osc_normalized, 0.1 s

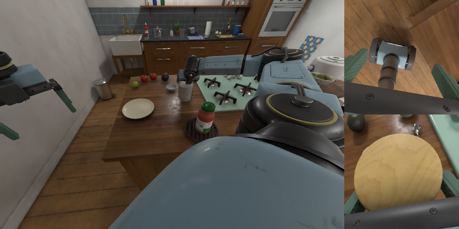R 436 -649 143, 46 -54 -71, -77 -64 -1, 98. L 458 -15 284, 0 0 -100, 0 -100 0, 110. Camera 75 -65 498, 46 -56 -69, -77 -64 0

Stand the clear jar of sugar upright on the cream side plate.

[-0.005, 0.004, 0.062, 0.000, 0.000, 0.000, -0.59, 0.000, 0.000, 0.000, 0.000, 0.000, 0.000, -1.00]
